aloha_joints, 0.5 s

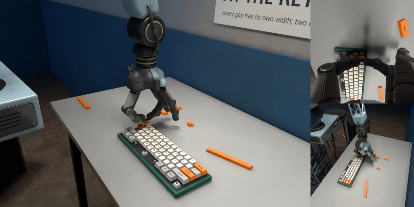R joints 11 28 2 137 -3 15 1, 491 -67 49, 0 0 -100, 99 -13 0, 7, tips 0 -17 158, 30 106 172, 0 13 160, -30 95 176. Torso joints 561. Camera 46 -631 437, 59 69 -42, 76 -65 1
[0.189, 0.496, 0.036, 2.384, -0.049, 0.264, 0.016, 0.05, 0.000, -0.017, 0.158, 0.030, 0.106, 0.172, 0.000, 0.013, 0.160, -0.030, 0.095, 0.176, 0.561]

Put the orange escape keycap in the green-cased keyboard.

[0.182, 0.513, 0.035, 2.382, -0.050, 0.249, 0.019, 0.00, 0.000, -0.014, 0.156, 0.030, 0.109, 0.170, 0.000, 0.007, 0.157, -0.030, 0.095, 0.176, 0.561]
